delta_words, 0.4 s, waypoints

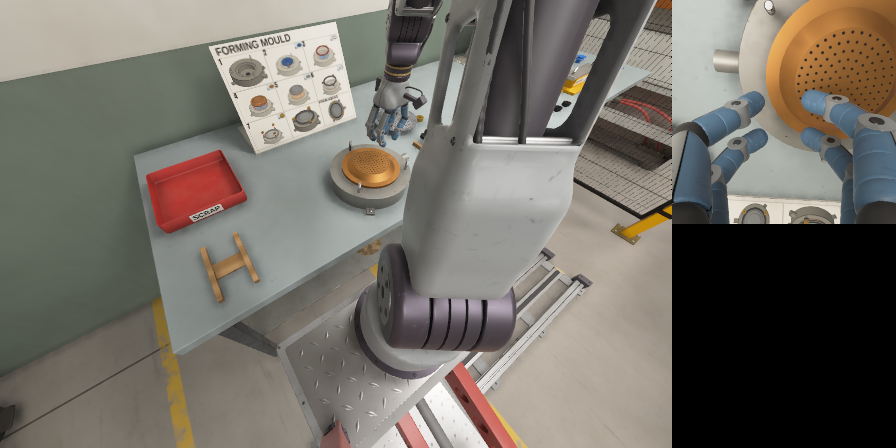R 137 375 568, -1 100 0, -76 -1 -65, 30, tips 18 -23 147, 18 23 147, -18 23 147, -18 -23 146. Base. Camera 490, 0 82 57, 100 0 0

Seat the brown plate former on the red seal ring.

R right 14 down 19 away 22 ccw 14 close 1t500500500i500500500m500500500r500500500
